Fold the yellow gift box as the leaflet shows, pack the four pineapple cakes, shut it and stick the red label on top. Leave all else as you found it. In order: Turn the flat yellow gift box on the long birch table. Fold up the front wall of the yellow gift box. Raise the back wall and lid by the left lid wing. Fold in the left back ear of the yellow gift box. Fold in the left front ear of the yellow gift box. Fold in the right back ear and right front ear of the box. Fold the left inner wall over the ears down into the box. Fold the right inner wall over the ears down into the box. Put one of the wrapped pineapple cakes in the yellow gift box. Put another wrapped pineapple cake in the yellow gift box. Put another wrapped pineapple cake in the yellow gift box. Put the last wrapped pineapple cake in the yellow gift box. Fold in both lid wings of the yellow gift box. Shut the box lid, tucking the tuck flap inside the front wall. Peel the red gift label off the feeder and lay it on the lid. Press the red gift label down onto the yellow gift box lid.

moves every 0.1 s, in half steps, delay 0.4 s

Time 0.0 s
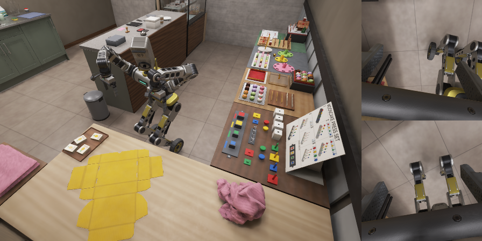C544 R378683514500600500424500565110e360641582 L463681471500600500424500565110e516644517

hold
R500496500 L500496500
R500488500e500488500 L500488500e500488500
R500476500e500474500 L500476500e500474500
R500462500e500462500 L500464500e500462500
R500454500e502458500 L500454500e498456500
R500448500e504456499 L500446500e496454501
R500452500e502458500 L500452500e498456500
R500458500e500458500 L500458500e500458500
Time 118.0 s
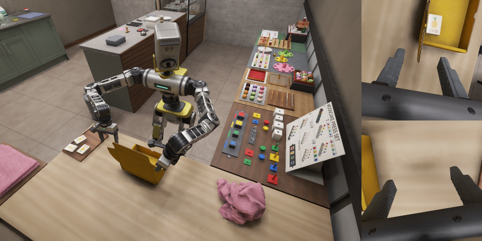C544 R392707421497598479402501519082e360664491 L476676363461591517541501591050e534655409

R401514512500418502500
R399514512500418502500
R403514511498422500500
R423512510500436500500
R448508506500456502500
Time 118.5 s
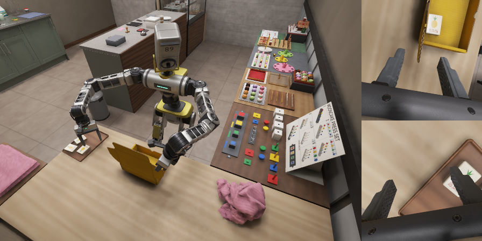C544 R365711424511598482414500449082e354664505 L476676363461591517541501591050e534655409

R474504502498476502500
hold
hold
hold
R503516495
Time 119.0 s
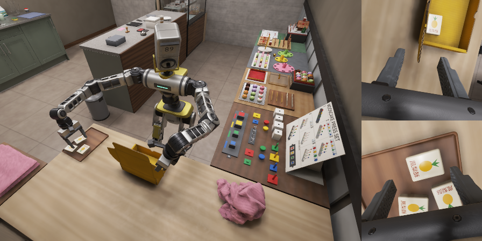C544 R345714427519598490454500411082e356664501 L476676363461591517541501591050e534655409

R507534491500498502500
R508554489
R508564489
R507558493
R502542498500500500497
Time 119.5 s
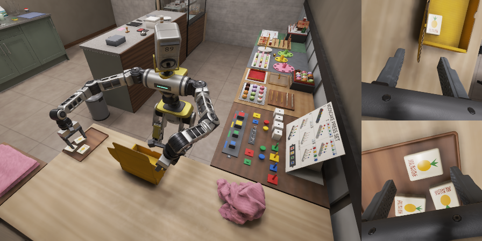C544 R345716426519598490455500410082e356665501 L476676363461591517541501591050e534655409

R500520500
R500506500500500500497
hold
R500500500500500500497
hold
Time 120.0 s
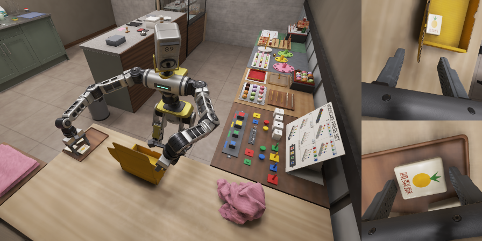C544 R347730424518598491456500410079e358671498 L476676363461591517541501591050e534655409

R500500500500500500497
hold
R500500500500500500497
hold
R500500500500500500497
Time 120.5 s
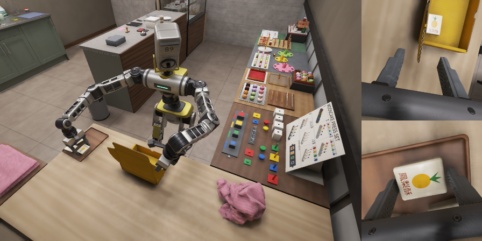C544 R347730424518598491456500410073e358671498 L476676363461591517541501591050e534655409

hold
R500500500500500500497
hold
R500494500500500500497
R505468503e493480507
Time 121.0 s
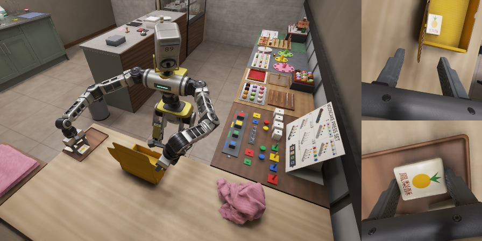C544 R347730424518598491456500410065e358671498 L476676363461591517541501591050e534655409

R513438504500504500497
R539422504500526500500
R567424500500552500500
R586444494500570500497
R596468491500580498500
R599482488500584498500
